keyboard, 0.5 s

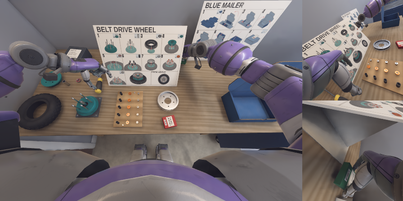R 189 492 541, 20 79 58, -96 3 29, 44, tips 15 -3 125, 15 68 125, 6 44 63, -10 42 57. L -229 393 276, 15 98 -11, -71 3 -71, 50, tips 15 -2 124, 15 -91 126, 7 -43 74, -10 -40 66. Base. Head 0 66. Camera 536, 0 91 41, 100 0 0

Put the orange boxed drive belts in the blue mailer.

R> d60 r54 s61 k2 e14 j7 x15 ring -1 2 -2 L> a80 f1 w74 k4 q17 l5 z3 thumb 0 2 0 index 0 -2 0
